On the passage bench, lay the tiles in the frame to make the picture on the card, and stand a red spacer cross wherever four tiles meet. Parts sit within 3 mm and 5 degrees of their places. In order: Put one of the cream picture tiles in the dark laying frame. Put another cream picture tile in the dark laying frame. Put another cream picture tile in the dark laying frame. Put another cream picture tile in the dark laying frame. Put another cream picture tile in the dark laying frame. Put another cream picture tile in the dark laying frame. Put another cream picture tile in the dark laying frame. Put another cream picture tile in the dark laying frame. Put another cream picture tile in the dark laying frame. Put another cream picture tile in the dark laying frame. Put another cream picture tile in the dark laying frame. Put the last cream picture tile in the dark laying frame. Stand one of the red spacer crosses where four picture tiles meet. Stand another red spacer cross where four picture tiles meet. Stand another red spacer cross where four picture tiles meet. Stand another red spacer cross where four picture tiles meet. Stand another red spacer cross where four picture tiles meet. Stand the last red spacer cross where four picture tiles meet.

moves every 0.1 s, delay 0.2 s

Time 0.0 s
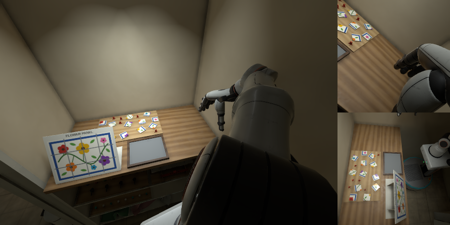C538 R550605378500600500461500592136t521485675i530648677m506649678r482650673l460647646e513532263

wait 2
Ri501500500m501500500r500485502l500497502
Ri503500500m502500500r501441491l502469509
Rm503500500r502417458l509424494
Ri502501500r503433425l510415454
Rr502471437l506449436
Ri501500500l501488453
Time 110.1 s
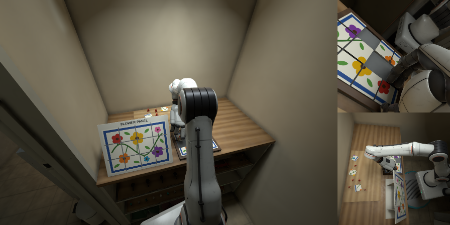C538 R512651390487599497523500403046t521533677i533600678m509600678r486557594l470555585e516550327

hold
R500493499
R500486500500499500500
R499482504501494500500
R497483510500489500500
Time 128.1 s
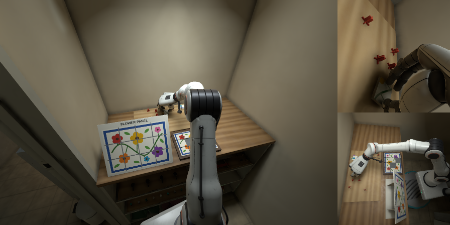C538 R490653456503590544403491524028t520542676i534592678m509590677r486559583l469558575e521553330

Rt501490501i500508500m500510501r500498509l500499503
Ri500508499m500508500l501497505
Ri500504500r500499506l501498504
Ri500502500r500500503l501499503
Rl500501502
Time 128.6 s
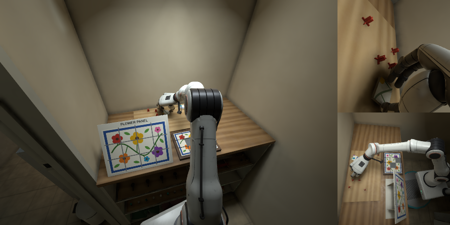C538 R491653456503590544403491524047t521532677i534601678m509601678r486557593l470554582e521552330

hold
Rl500501502
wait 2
R500492499
R500487499t500501500i500499500m500499500
R500488500496500500500
R500494501492499501500
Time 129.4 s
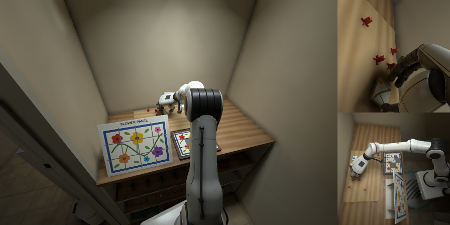C538 R491650456503590544403491524047t521532677i534601678m509601678r486557594l469556585e521552329

R500496502486498501500
R500495503481497501500
R500495503480498501500
R500497503481498500500
R499498502484498500500
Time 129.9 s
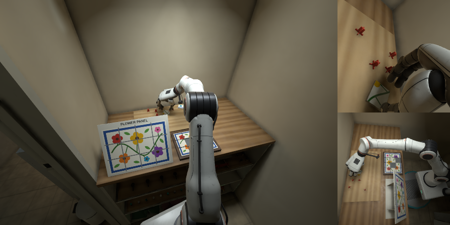C538 R490648456500598519403496522046t522533677i534600678m509600678r486557594l469556585e522563340

R499499501488499501500
R499499499493500501500
hold
hold
hold
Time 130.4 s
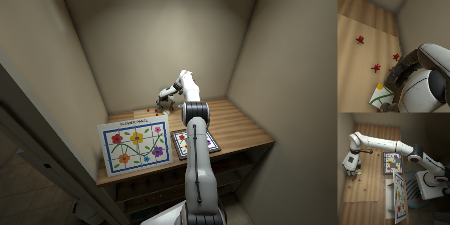C538 R490648455500600500402500521046t522533677i534600678m509600678r486557594l469556585e522577350

R500501500
R500505500
R500510499
R500511499
R500509499
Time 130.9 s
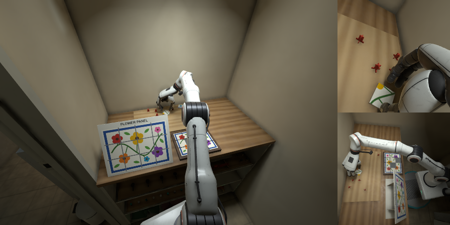C538 R490650455500600500402500521046t522533677i534600678m509600678r486557594l469556585e522578350

R500506499
R501503499
hold
hold
R500499499t500504500i500497500m500498500
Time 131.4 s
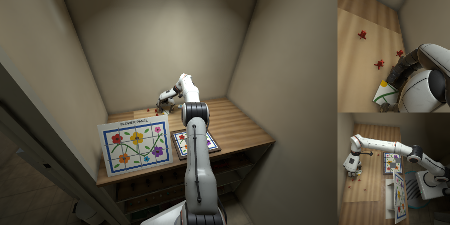C538 R490654455500600500402500521046t522533677i534600678m509600678r486557594l469556585e522579351

Rt500510500i500491500m500492500
Rt500512500i500488500m500488500
Rt500503499i500499500m500499500l501500499
Rt500503498i499502499m500499498r500500497l501500498
Rt501507497i499501498m500498497r500500496l501500496
R500499499t501508498i499498499r500500496
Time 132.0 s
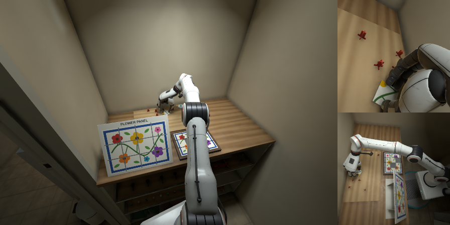C538 R490653456500600500402500521033t521539677i534593678m509596679r486557594l470556584e522578351

R499494499r500500496l501501496
R499490499r500500496l501501496
R500491499r500500496
Rr500501496l500501497
Rr500501496l500501497
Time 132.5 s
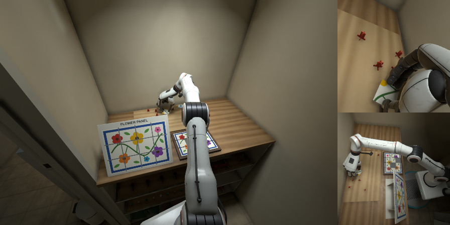C538 R490651456500600500402500521034t521540676i533594677m509597678r486557587l470557578e522578350

hold
R500497498500501500500r499501497l500501497
R501492497500506500500
R502485494500512500500r499502498l500501498
R506481488500517500500
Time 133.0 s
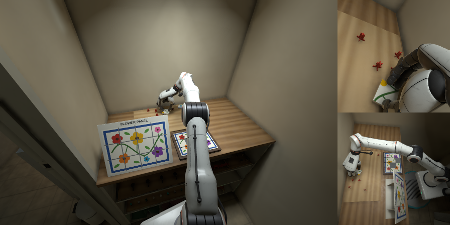C538 R490651455500600500403500523034t521540676i533594677m509597678r486558582l469559574e522576349

R510480481500520500500
R512483475501523500500r500502499
R514486472501526499500
R515489469500528499500
R516491467500529500500
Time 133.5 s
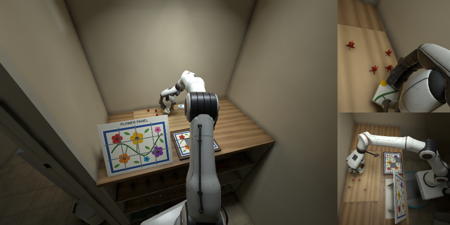C538 R494642447499600500418500557033t521540676i533594677m509597678r486560580l469559572e522552328

R516493467500529499500
R516494468500528499500
R514495469500526499500
R513497473500523499500
R511498476499521498500
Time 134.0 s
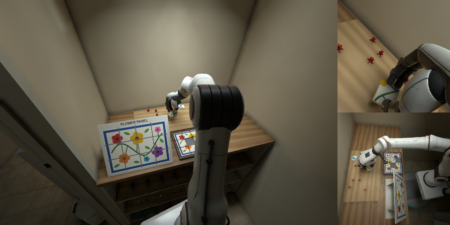C538 R503638430498600500461499592033t521540676i533594677m509597678r486561580l469559572e521537302

R511498477498520498500
R511498478499519498500
R512499478499519499500
R511499478499520499500
R512499478499520498500
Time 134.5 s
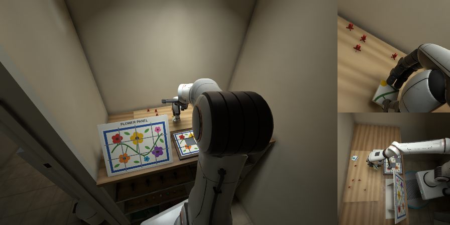C538 R510638416499600501500499600033t521540676i533594677m509597678r486561580l469559572e519533287

R512500477499521498500
R514501475499524499500
R516502471499527499500
R518502468499530498500
R518504467498531498500
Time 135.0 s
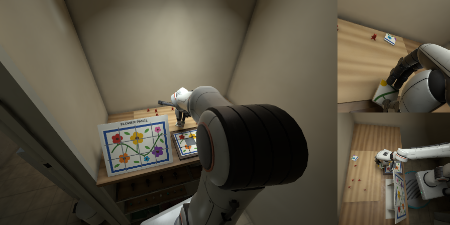C538 R517639403498600501542500591033t521540676i533594677m509597678r486561580l469559572e520532275

R518506468498531499500
R517510469498531499500
R514511473498529499500
R512513479498525499500
R508513487498520499500
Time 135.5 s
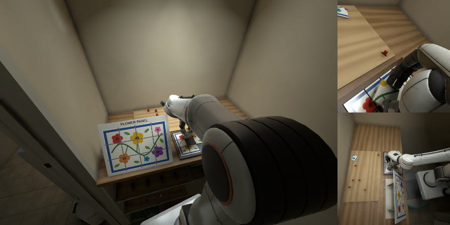C538 R526642385499600502585500553033t521540676i533594677m509597678r486561580l469559572e520532272

R504512494498515499500
R501508499498509499500
R501503500498504499500
hold
hold
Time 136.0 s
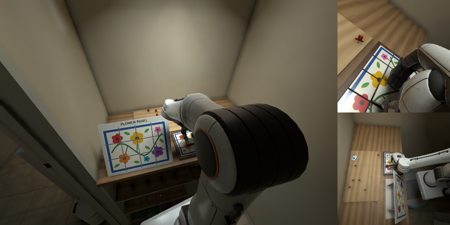C538 R529648380500600501597500526033t521540676i533594677m509597678r486561580l469559572e518532279

R501501499
R501503497500501500500
R501505498
R501505499
R501504499
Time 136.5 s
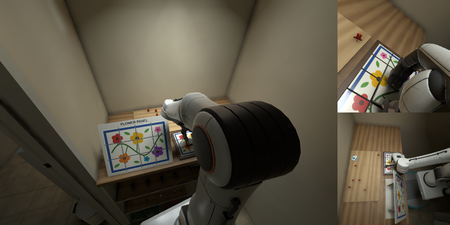C538 R529649380500600500597500525033t521540676i533594677m509597678r486561580l469559572e518532280

R500502499
R500501500
hold
hold
hold
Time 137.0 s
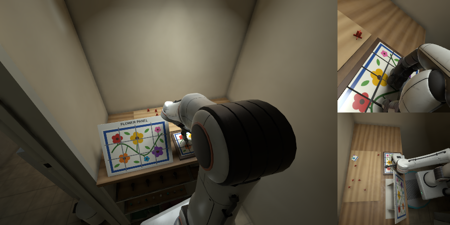C538 R529651379500600500597500525033t521540676i533594677m509597678r486561580l469559572e518532281

Rt501505499i500499500l500500501
Rt500500499i500502500m500499499r500500504l501497503
Rt500494500i501505500m500502500r500497512l501499506
Rt500493501i501506501m500503501r500498508l501498507
Rt500493501m500503501
Rt500497500r500500503
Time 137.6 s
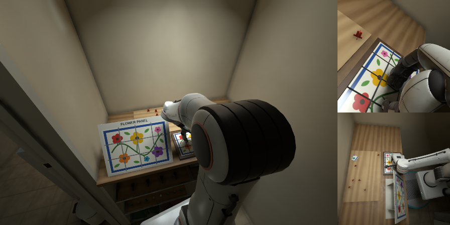C538 R529651380500600500597500525041t521536676i534598678m509599678r486558589l470557578e518532281

Rt500499500l500500502
Rr500500503l500500502
Rr500499502l500500502
Rl501500502
hold
Rl501499501
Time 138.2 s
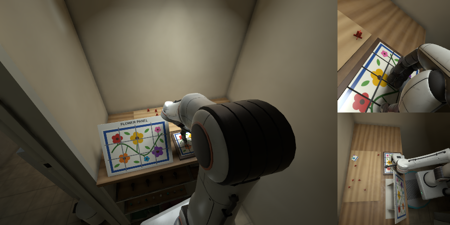C538 R529651380500600500597500525046t521533677i534600678m509600678r486557594l470555584e518532281

Rl500499501
R500500500
hold
R500500500
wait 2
R500493500
R501487500500499500500t500499500i500501500m500501500
R502485503500495500500
R504485507499489500500
R507485517499483499500
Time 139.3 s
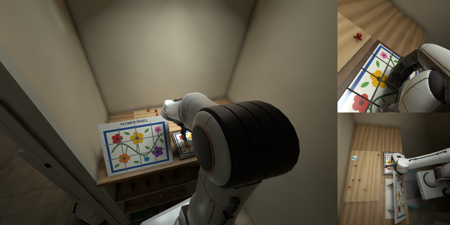C538 R530648380500600500596500527047t521532677i534600678m509601678r486557594l469555584e519532278

R509486526499479499500
R510488533498475498500
R510491536498473497500
R509492538499472497500
R507494538500472496500
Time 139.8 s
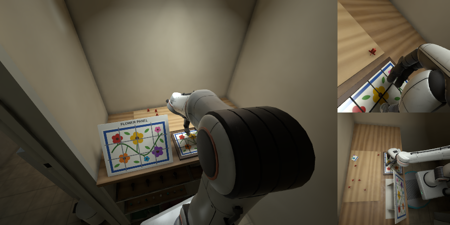C538 R534641393503600496579500561047t521532677i534601678m509601678r486557594l469555584e519532279

R505495539500471495500
R503496539500471495500
R502496539501472495500
R501497538502472494500
R499499534502475495500
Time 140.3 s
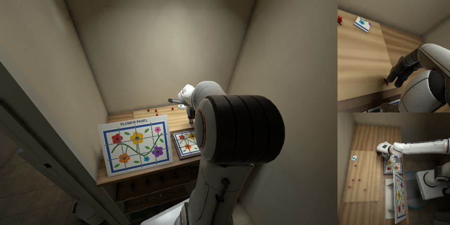C538 R537638414513599496535499594048t521532677i534601678m509601678r486557594l469555584e520533290

R498499530502477496500
R498499527503479496500
R497499525503481496500
R496500525503481497500
R496501524503482497500
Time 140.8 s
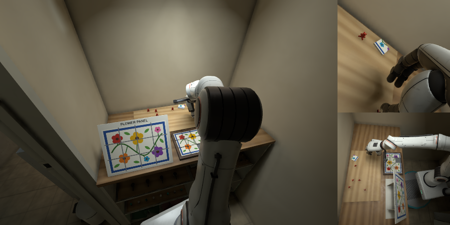C538 R537638432523597505491497599048t521532677i534601678m509601678r486557594l469555584e523537302

R496501522503482497500
R494501522503481498500
R494501524504481498500
R493502526504479498500
R491503527504478498500
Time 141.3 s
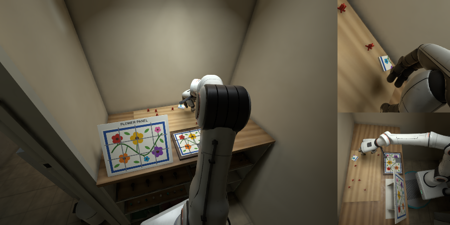C538 R535638446526595518456495590048t521532677i534601678m509601678r486557594l469555584e525541312

R489503530504475499500
R488504533504472499500
R488507533505472499500
R486509533505471500500
R487510527504474501500
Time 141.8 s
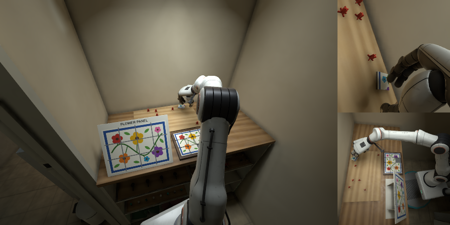C538 R529640464519592534420494560048t521532677i534601678m509601678r486557594l469555584e530553330

R490512520503478501500
R493511512502483501500
R496510506501488501500
R497505502501493502500
hold
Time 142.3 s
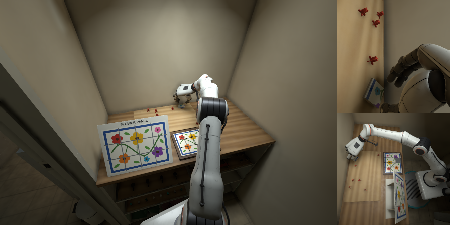C538 R523646476503590544403493522048t521532677i534601678m509601678r486557594l469555584e535572345

hold
R500499498
hold
hold
R498503500
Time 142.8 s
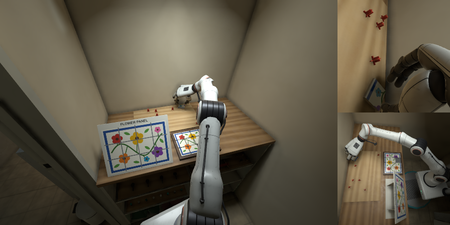C538 R523647476500590544402491518048t521532677i534601678m509601678r486557594l469555584e536574346

R497508500
R497511500
R499510499
R500507498
R500504498
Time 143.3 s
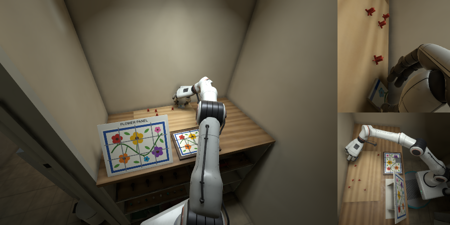C538 R522651477500590544402491518048t521532677i534601678m509601678r486557594l469555584e536575347

R500501499
hold
hold
R499499499t500501500i500498500m500498500
Rt500507500i500492500m500493500
Rt500512500i500487500m500487500
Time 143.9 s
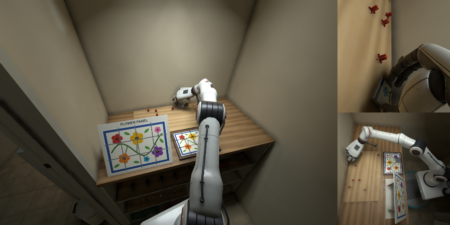C538 R522653477500590544402491518047t521532677i534600678m509601678r486557594l469555584e536576347

Rt500512500i500493500m500489500
Rt501502499i499496499m500498499
Rt501503499i499498499m500501499r500500496l501501497
R500500499500499499500l501501496
Rr500500496
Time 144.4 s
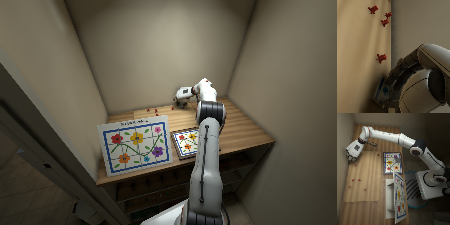C538 R522653477500590544402491518029t521540676i534591678m509590677r486557593l470556584e536576347

R500500499500500500500t501503499r500500496l501501497
Rr500500496l500501497
Rr500501496l500501497
Rr500501497l500501497
R500499496r499501497l500501497
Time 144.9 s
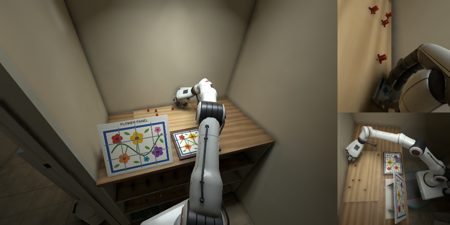C538 R522653477500590544402491518029t521540676i533591678m509590677r486557586l470557578e536576348

R499499491r499502498
R498499485
R498499481r500501499
R498499482
R499499487
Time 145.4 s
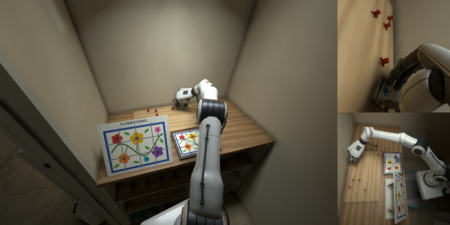C538 R522653471500590545402491518029t521540676i533591678m509590677r486559583l469558575e535569343

R499499492t501501500i500499500m500502500r500500501l501499501
Rt501497500i500504499m500506500r500499503l501497504
Rt500492501i500509500m500509501r500498509l500499504
Rt500492500i500509500m500508500l500499508
Rm500505500r500499506
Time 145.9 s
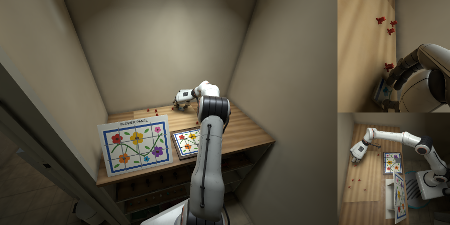C538 R521653468500590544402491518037t521537676i533595678m509596678r486558587l470556578e535566341

Rt500498500r500500503l501499504
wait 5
R500498498
hold
hold
hold
